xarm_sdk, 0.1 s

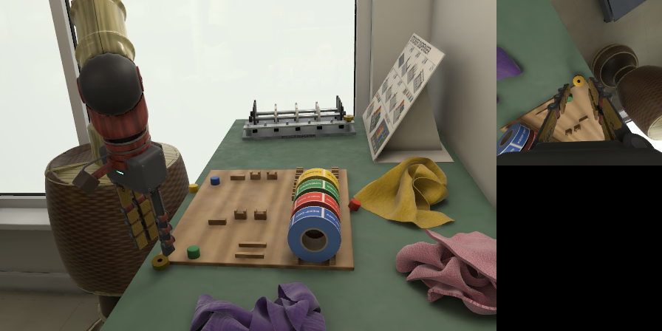R 349 -478 64, -2 22 -98, -91 41 11, 40. Camera 690 -1101 450, -25 90 -36, 97 24 -7
arm.set_servo_cartesian([349.4, -477.9, 63.6, 173.7, 11.1, -115.4])
arm.set_gripper_position(259)

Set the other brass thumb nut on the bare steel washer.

arm.set_servo_cartesian([350.3, -475.7, 63.8, 173.7, 11.2, -115.4])
